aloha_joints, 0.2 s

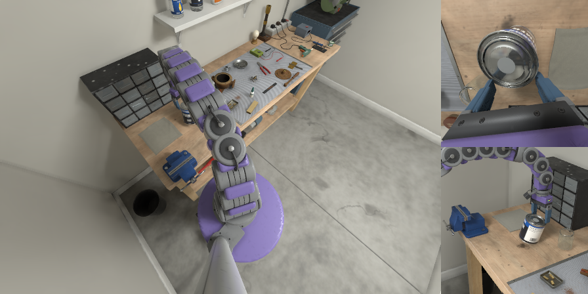R joints 28 21 -7 10 5 25 -24, 656 -213 127, 0 -3 -100, -13 99 -3, 84. Torso joints 174. Base. Camera 17 96 804, 33 -33 -88, -70 -71 0
[0.485, 0.373, -0.124, 0.179, 0.083, 0.431, -0.413, 0.89, 0.174, 0.000, 0.000, 0.000]

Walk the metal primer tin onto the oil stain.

[0.496, 0.365, -0.129, 0.197, 0.119, 0.415, -0.668, 0.88, 0.174, 0.000, 0.000, 0.000]
